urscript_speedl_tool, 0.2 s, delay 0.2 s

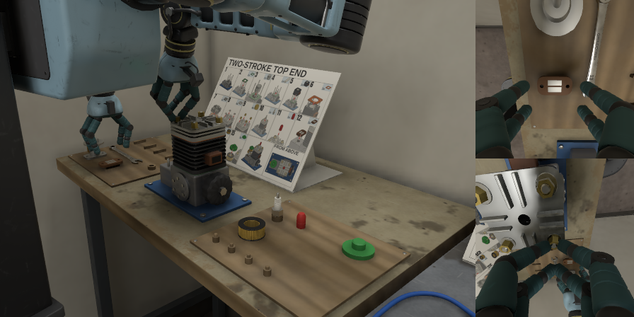R -141 218 900, -18 95 26, -82 0 -58, 6, tips 17 -12 130, 19 10 130, -19 4 130, -19 -4 130. L -341 349 1067, 0 100 0, 76 0 65, 64, tips 18 40 131, 19 -40 131, -19 -40 131, -19 40 131. Base. Camera 412, 0 34 94, 100 0 0

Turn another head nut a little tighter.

speedl(in_tool([0.003, -0.007, 0.003, 0.12, -0.01, 0.47]), a=5) # right
rq_move(255) # right
set_thumb([0.000, 0.000, 0.000]) # right
set_index([-0.005, 0.000, -0.006]) # right
set_middle([0.000, 0.000, 0.000]) # right
set_ring([0.000, 0.000, 0.000]) # right
speedl(in_tool([0.000, 0.000, 0.000, 0.00, 0.00, 0.00]), a=5) # left
rq_move(109) # left
set_thumb([0.000, 0.000, 0.000]) # left
set_index([0.000, 0.000, 0.000]) # left
set_middle([0.000, 0.000, 0.000]) # left
set_ring([0.000, 0.000, 0.000]) # left
set_base([0.000, 0.000, 0.00])
